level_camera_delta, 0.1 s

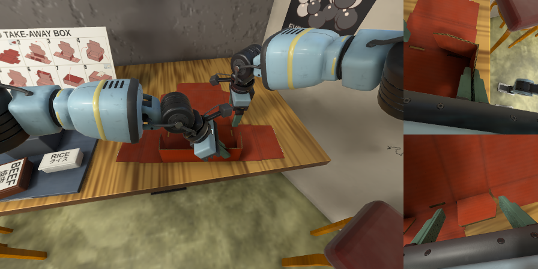R 119 410 453, -2 99 15, -2 -15 99, 98. L 71 406 268, 60 80 2, 2 1 -100, 3. Base. Head 0 50. Camera 457, 0 77 64, 100 0 0

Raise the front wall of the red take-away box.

R499501500500500500500 L501505499499500499498 B500500500
